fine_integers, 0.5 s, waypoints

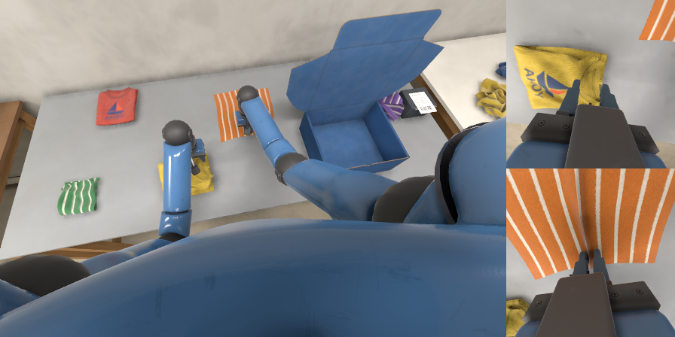R 613 -98 814, 6 0 -100, -3 -100 0, 14. L 472 131 891, 14 0 -99, 0 -100 0, 40. Base. Camera 87 -12 1594, 39 -8 -92, -20 -98 0
61322,-9835,81395,-31396,544,-881,1370,47205,13058,89089,-31300,-35,-2233,3957,0,0,0

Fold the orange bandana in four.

61247,-9859,81055,-31390,543,-826,782,47254,13056,89061,-31300,-35,-2222,3957,-3,-7,-1
